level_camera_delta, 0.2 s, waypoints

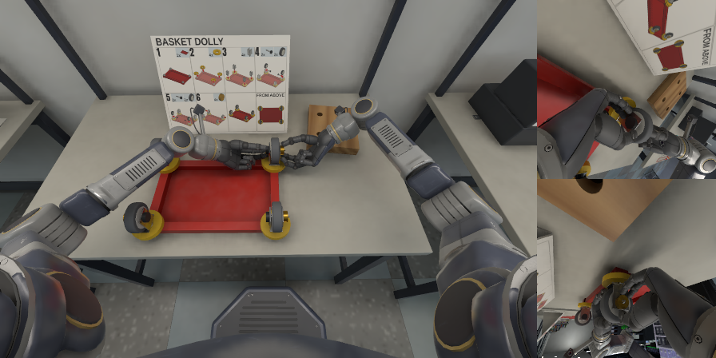R 50 513 429, -100 1 -1, 1 93 -37, 30, tips 10 24 123, 25 66 125, 5 71 125, -10 41 57, -22 41 51. L -15 512 429, 100 0 0, 0 -92 -38, 31, tips 16 -24 124, 24 -72 126, 6 -69 125, -10 -40 66, -21 -39 59. Base. Head 0 57. Camera 598, 0 84 54, 100 0 0

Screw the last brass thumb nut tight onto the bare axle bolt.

R515493500499500500499t500501500i500500500m500499500r500500502l500499501 L486493500501500500499t500499500i500503499m500501500r500500500l500500500 B500500500
